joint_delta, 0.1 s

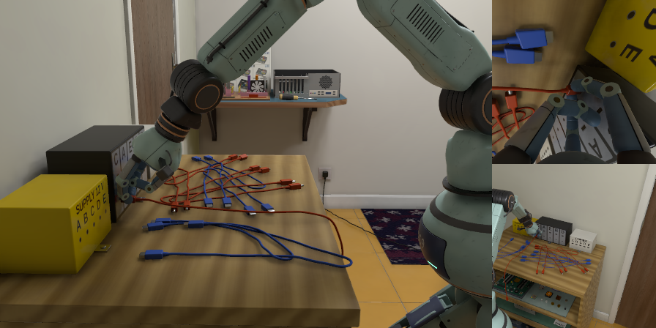R joints -12 32 91 -38 19 53, 646 95 863, 54 -6 -84, 83 -14 55, 19, tips 0 29 102, 10 -2 141, -13 3 143. Torso joints 185. Base. Camera 405 944 1160, 2 -96 -26, -100 -2 -1

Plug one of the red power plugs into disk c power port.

R500501498496496504496t500500500i480505490m520497489 B500500500
